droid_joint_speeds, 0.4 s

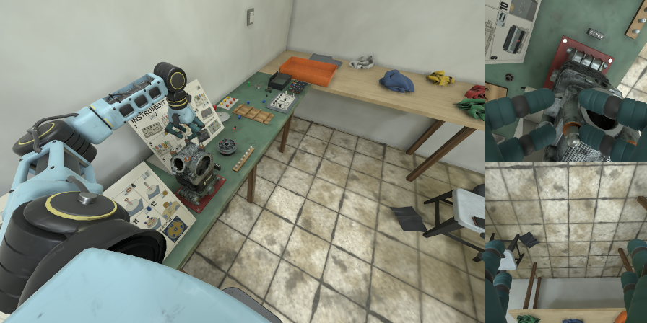R joints -13 91 31 128 90 -88 -51, 419 -340 1137, 34 0 -94, 0 100 0, 112, tips 19 -66 131, 19 66 131, -19 66 131, -19 -66 131. L joints 40 75 -33 90 78 -98 122, 448 480 1022, 0 0 -100, 39 -92 -1, 18, tips 19 17 109, 19 -17 109, -19 -16 109, -19 19 110. Torso joints 768. Base. Head 31 49. Camera 120 41 1466, 56 34 -75, 52 -85 0

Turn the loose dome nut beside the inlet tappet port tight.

[-0.01, 0.02, -0.01, -0.01, 0.01, 0.02, 0.00, 0.00, 0.000, 0.000, 0.000, 0.000, 0.000, 0.000, 0.000, 0.000, 0.000, 0.000, 0.000, 0.000, 0.02, -0.07, 0.00, 0.09, -0.03, -0.05, 0.13, 0.84, 0.000, 0.000, 0.000, 0.000, 0.000, 0.000, 0.000, -0.002, -0.001, 0.000, 0.000, 0.000, 0.000, 0.000, 0.000, 0.000, 0.00, 0.00]
